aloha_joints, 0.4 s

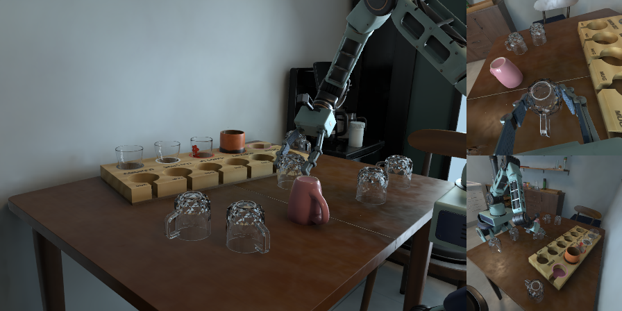R joints 0 43 -26 101 59 81 29, 492 34 79, -5 73 -68, 100 7 0, 73. Torso joints 240. Camera -81 898 373, 65 -71 -26, -73 -68 2
[-0.001, 0.749, -0.460, 1.762, 1.027, 1.410, 0.507, 0.53, 0.240]

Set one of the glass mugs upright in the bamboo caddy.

[-0.283, 0.548, -0.584, 1.810, 0.769, 1.194, 0.760, 0.46, 0.240]
